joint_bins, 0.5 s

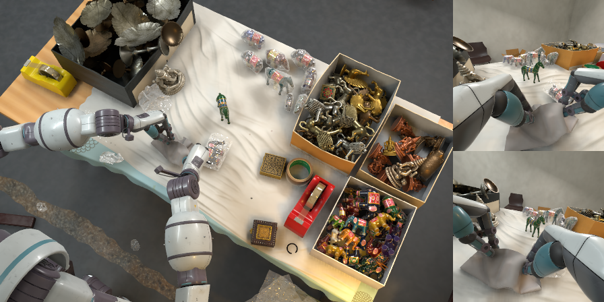R joints 33 49 -30 115 25 -47 60, 669 -217 52, 19 39 -90, 98 -13 15, 0, tips 22 48 155, 25 66 155, 9 56 79. L joints 56 25 -55 105 25 -56 63, 685 -108 65, -1 -50 -87, -99 12 -5, 0, tips 21 -48 155, 25 -66 155, 9 -56 79. Torso joints 480. Camera 199 -725 1680, 31 23 -92, 52 -86 -4

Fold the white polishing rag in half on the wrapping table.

140 116 123 108 125 121 124 0 127 127 129 128 129 129 128 128 128 143 121 121 96 157 139 108 0 128 128 128 128 128 128 128 128 128 128
